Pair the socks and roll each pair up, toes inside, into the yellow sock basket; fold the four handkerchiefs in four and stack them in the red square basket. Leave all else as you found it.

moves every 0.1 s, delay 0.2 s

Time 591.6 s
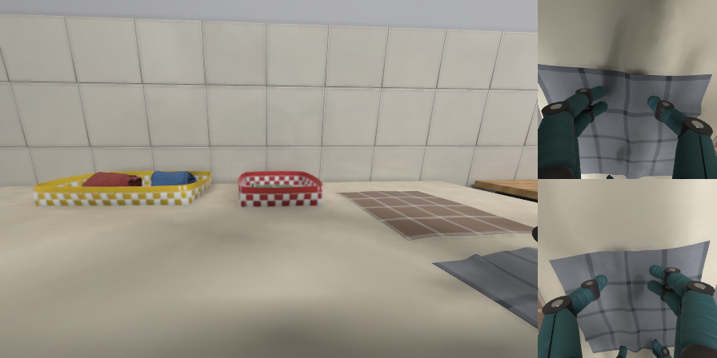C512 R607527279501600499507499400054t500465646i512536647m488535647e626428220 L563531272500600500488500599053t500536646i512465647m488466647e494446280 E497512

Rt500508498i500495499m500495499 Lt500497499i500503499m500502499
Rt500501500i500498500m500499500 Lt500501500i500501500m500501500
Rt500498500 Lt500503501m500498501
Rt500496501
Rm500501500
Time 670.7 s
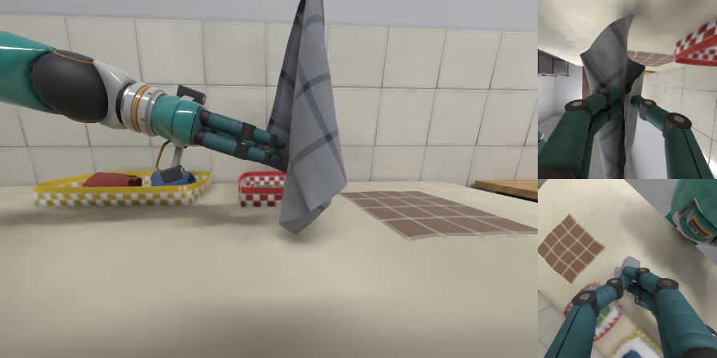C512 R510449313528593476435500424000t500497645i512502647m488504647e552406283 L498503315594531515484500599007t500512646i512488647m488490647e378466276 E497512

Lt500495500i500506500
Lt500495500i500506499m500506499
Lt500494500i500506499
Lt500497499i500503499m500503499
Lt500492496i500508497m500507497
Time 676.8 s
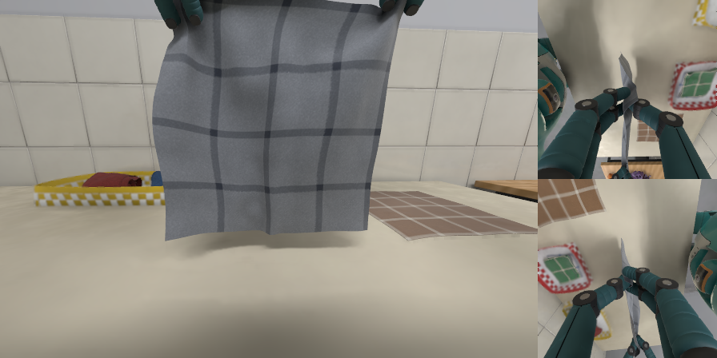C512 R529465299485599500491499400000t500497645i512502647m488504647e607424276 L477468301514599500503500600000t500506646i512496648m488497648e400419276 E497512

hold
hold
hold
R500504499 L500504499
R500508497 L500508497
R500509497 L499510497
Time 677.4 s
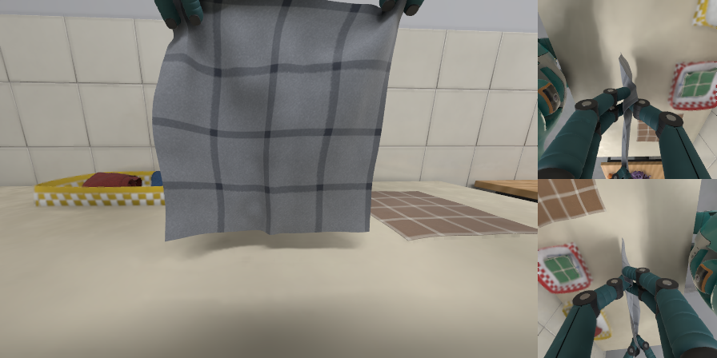C512 R529465299485599500491499400000t500497645i512502647m488504647e607424276 L477468301514599500503500600000t500506646i512496648m488497648e400419276 E497512

R500509497 L499509497
R500509496 L500509497
R501509497 L500510497
R501509498 L500509498
R500509500 L500508500
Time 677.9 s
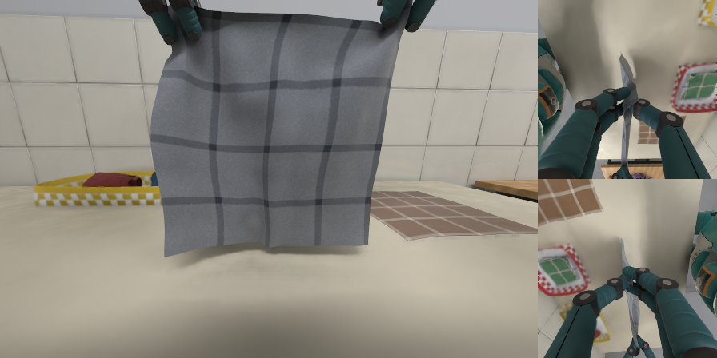C512 R529469297485599500491499400000t500497645i512502647m488504647e608425276 L477473299514599500503500600000t500506646i512496648m488497648e399421276 E497512

R500508503 L500508503
R500508506 L500508506
R501507509 L500507509
R501507510 L500507510
R500507510 L500507510
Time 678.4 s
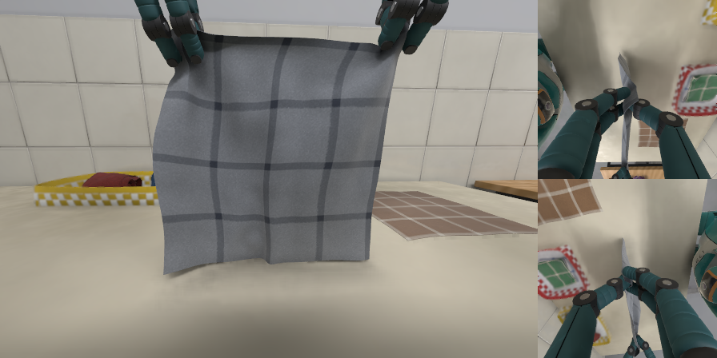C512 R529474298485599500491499400000t500497645i512502647m488504647e609427277 L477477300514599500503500600000t500506646i512496648m488497648e398422277 E497512

R500507510 L500507510
R501507511 L500507511
R501507510 L501507511
R501508510e497500502 L501508510
R501510510 L500509510
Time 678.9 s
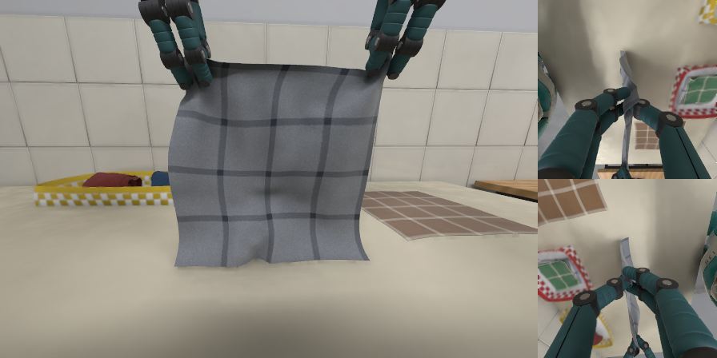C512 R530478303485599500491499400000t500497645i512502647m488504647e608429279 L477481305514599500503500600000t500506646i512496648m488497648e400425280 E497512

R500510510 L500510510
R500511510 L500510510
R501511510 L500510510
R501510509 L500510510
R501510509 L500511510e503502503
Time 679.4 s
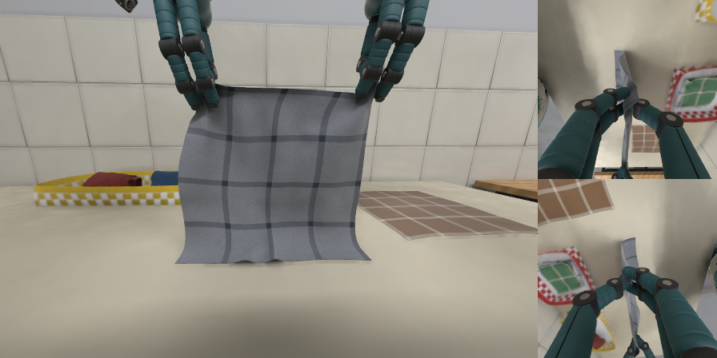C512 R530483309485599500491499400000t500497645i512502647m488504647e607431281 L477486311514599500503500600000t500506646i512496648m488497648e401427283 E497512

R501511510 L500511510
R501511510 L501510510
R500511510 L500510509
R500510510 L500511509
R500510509 L500511510
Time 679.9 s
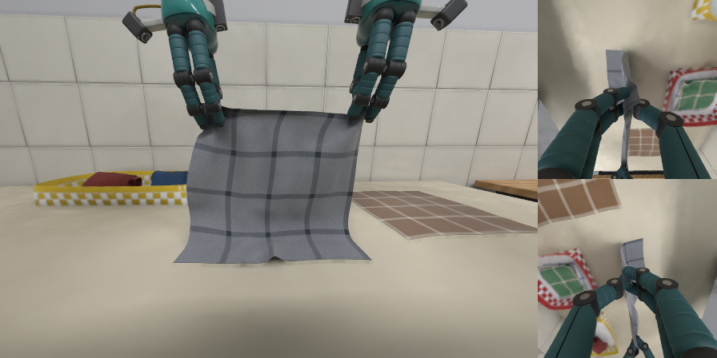C512 R530488314485599500491499400000t500497645i512502647m488504647e607433283 L478491316514599500503500600000t500506646i512496648m488497648e403429285 E497512

R501511509 L500510510
R501511510 L500510510
R501511510 L501510510
R500511510 L501511510
R500510510e496501504 L500511510
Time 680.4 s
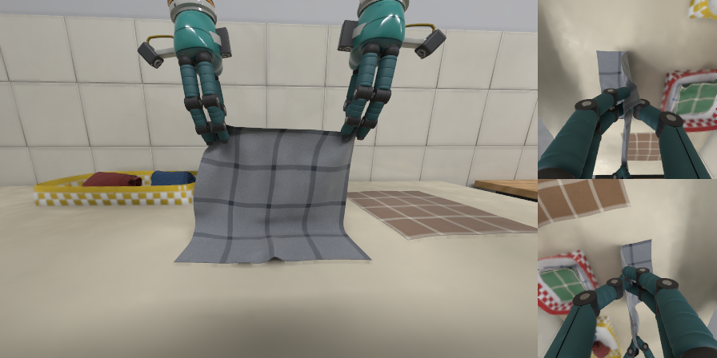C512 R530494319485599500491499400000t500497645i512502647m488504647e605436286 L478497322514599500503500600000t500506646i512496648m488497648e404433288 E497512

R501510510 L500510510
R501510509 L500510510
R501511509 L500511510
R501510509501500499500 L500510509
R500509507 L500508507501500500500
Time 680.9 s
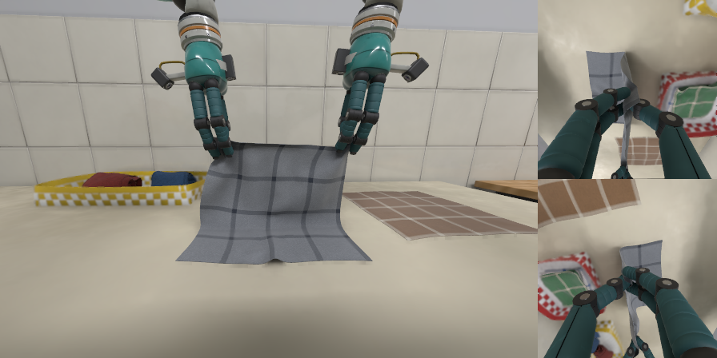C512 R531500325485599500491499400000t500497645i512502647m488504647e604438288 L478503327514599500503500600000t500506646i512496648m488497648e406436290 E497512

R500507504502500500500 L500507503502500500500
R500506501503500500500 L500505501503500500500
R500505497504500500500 L500505498504500500500
R500505494504500500500 L499505495504500500500
R500506493503500500500 L499506492504500499500
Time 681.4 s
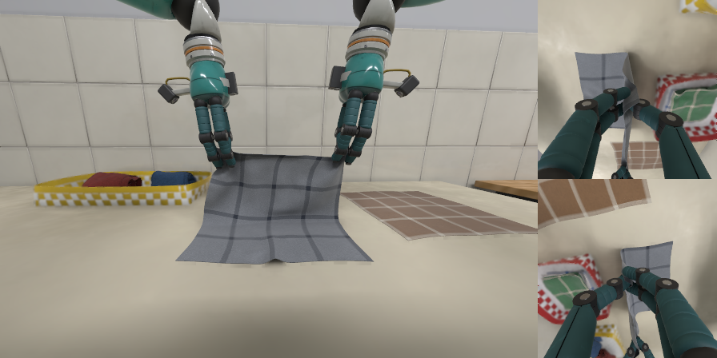C512 R531504328486599503491502400000t500497645i512502647m488504647e603440289 L478507330514599502503498600000t500506646i512496648m488497648e407438292 E497512

R499507491503500500500 L499506492503500499500
R499507491503500500500 L499507492503500500500
R500506491503500500500 L499507492503500500500
R500507491503500500500 L499507491503500500500
R499507491503500500500 L499507492503500500500
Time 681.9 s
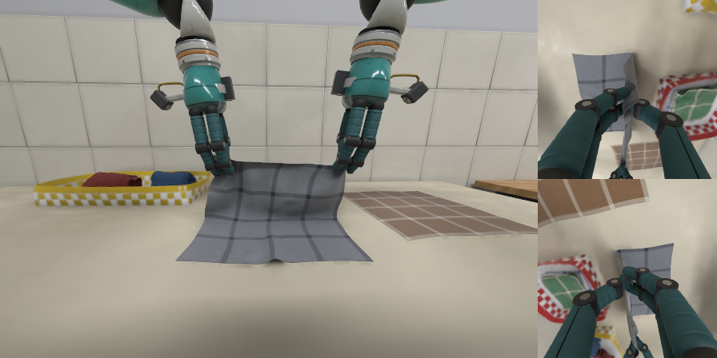C512 R530508324486599509491508401000t500497645i512502647m488504647e605440288 L478511326514599509503491600000t500506646i512496648m488497648e404438290 E497512

R499507492503499500500 L499506492503500500500
R500507492503499500500e502498497 L499506492503500500500
R500507491503500500500 L499507492503500500500e499498498
R499506492503500500500 L499507492
R499507493502500500500 L500507493502500500500
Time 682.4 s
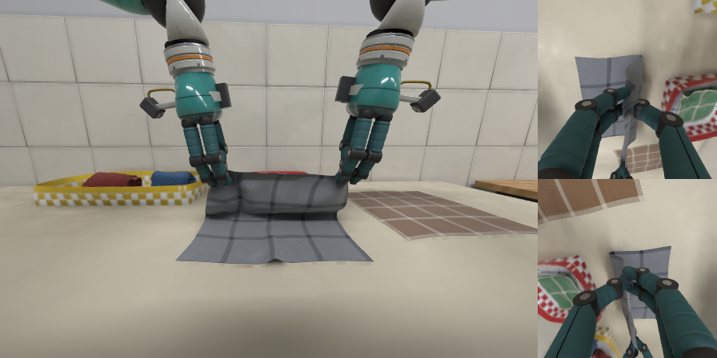C512 R530511319486598515492514401000t500497645i512502647m488504647e607441286 L478514322514598514503485599000t500505646i512496648m488497648e402438289 E497512

R500508493502500500500 L499508494502500500500
R500509493502500500500 L499508494502500500500
R500509494 L499508494
R499509494501500500500 L499509494501500500500
R499508494502500500500 L499509495502500500500
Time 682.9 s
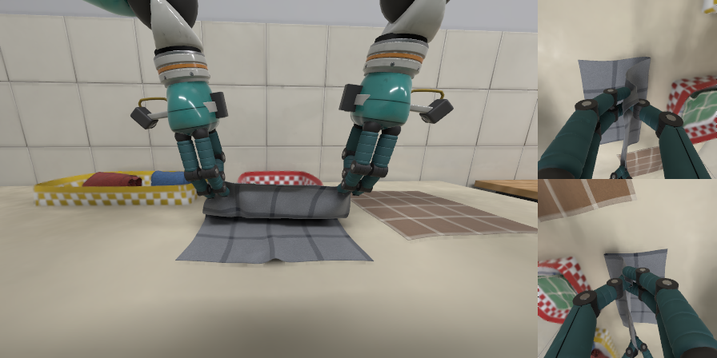C512 R530515316486597519491518402000t500497645i512502647m488504647e608441286 L477518319514597518503481598000t500505646i512496648m488497648e401438288 E497512

R499508494 L499508495502500500500
R500508494502500500500 L500507494
R500509494 L499508494501500500500
R500509494502500500500 L499509494502500500500
R499508494 L499508495
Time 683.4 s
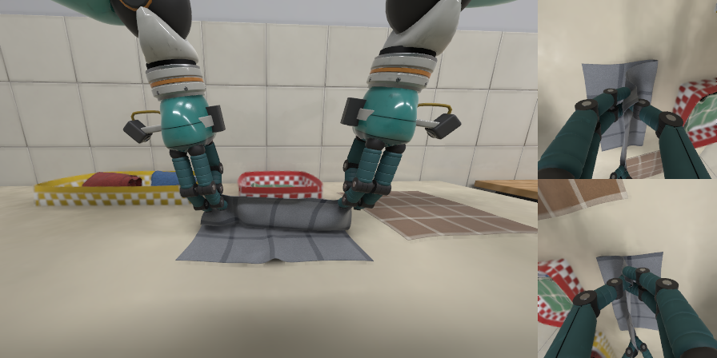C512 R529520312486597522491521403000t500497645i512502647m488504647e608443287 L477522316514597521503478598000t500505646i512496648m488497648e400440289 E497512

R499507495501500500500 L500507495501500500500
R500505496 L500505497
L500502498501500500500
R500500500
hold
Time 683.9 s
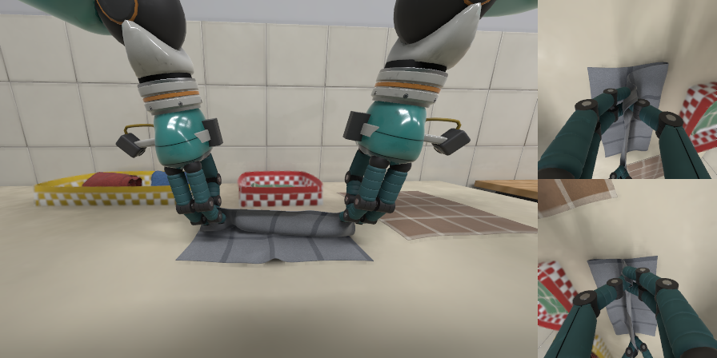C512 R529524310486596524491523403000t500497645i512502647m488504647e607445288 L477526313514596523503476597000t500505646i512496648m488497648e400442289 E497512

hold
R500502499 L499502499
R500505496 L499504496
R500506495 L500505495e501500501
R500506495 L500505495e502500501
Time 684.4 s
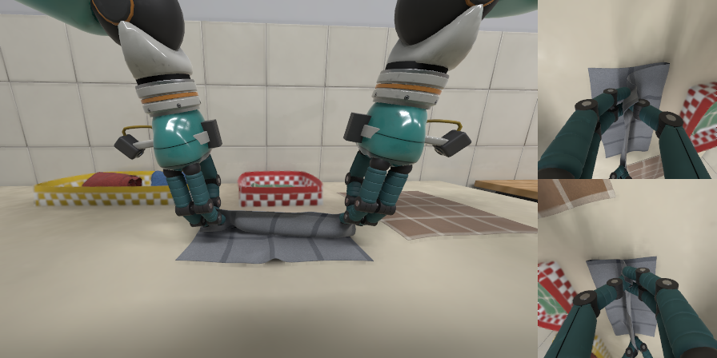C512 R529525309486596524491523403000t500497645i512502647m488504647e607445288 L477527313514596524503475597000t500505646i512496648m488497648e400442289 E497512

R501506495 L500505495e501501501
R501506495 L500506494e500502501
R500506496 L500505495
R500506496 L500505495
R500504497t500506496i500494496m500494496 L500503497t500491495i500508496m500507496
